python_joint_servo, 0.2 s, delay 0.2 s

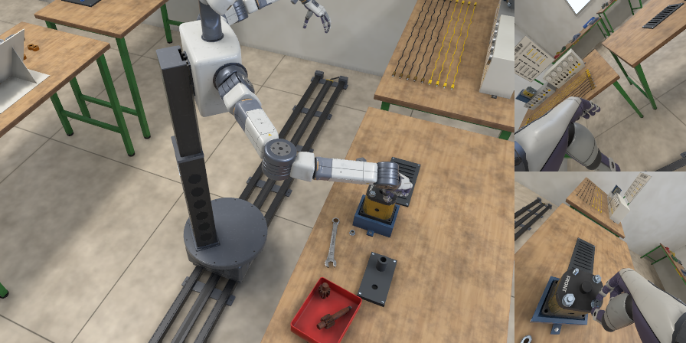R joints 37 86 -44 67 120 -61 -58, 476 -635 181, -1 -1 -100, 89 46 -2, 3, tips 14 33 123, 16 60 125, 7 44 64, -10 41 57, -21 41 52. L joints 60 54 -40 65 87 -75 -40, 645 425 217, 1 0 -100, -76 65 0, 96, tips 15 10 123, 21 -103 125, 4 -104 126, -13 -104 122, -29 -103 103. Torso joints 815. Base. Camera -217 -1457 1372, 19 66 -73, 95 -30 -3
right.servo_j([0.652, 1.505, -0.760, 1.164, 2.090, -1.064, -1.014])
right.gripper.move(0.003)
right.move_thumb(0.014, 0.033, 0.123)
right.move_index(0.016, 0.060, 0.125)
right.move_middle(0.007, 0.044, 0.064)
right.move_ring(-0.010, 0.041, 0.057)
right.move_little(-0.021, 0.041, 0.052)
left.servo_j([1.053, 0.934, -0.707, 1.138, 1.516, -1.309, -0.702])
left.gripper.move(0.096)
left.move_thumb(0.015, 0.010, 0.123)
left.move_index(0.021, -0.103, 0.125)
left.move_middle(0.004, -0.104, 0.126)
left.move_ring(-0.013, -0.104, 0.122)
left.move_little(-0.029, -0.103, 0.103)
torso.move(0.815)
base.move(0.000, 0.000, 0.000)

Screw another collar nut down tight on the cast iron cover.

right.servo_j([0.581, 1.683, -0.875, 1.498, 1.702, -0.642, -0.028])
right.gripper.move(0.000)
right.move_thumb(0.016, 0.045, 0.120)
right.move_index(0.018, 0.046, 0.120)
right.move_middle(0.007, 0.045, 0.063)
right.move_ring(-0.011, 0.043, 0.056)
right.move_little(-0.021, 0.042, 0.051)
left.servo_j([1.052, 0.936, -0.707, 1.144, 1.515, -1.309, -0.698])
left.move_middle(0.004, -0.105, 0.126)
left.move_little(-0.028, -0.103, 0.103)
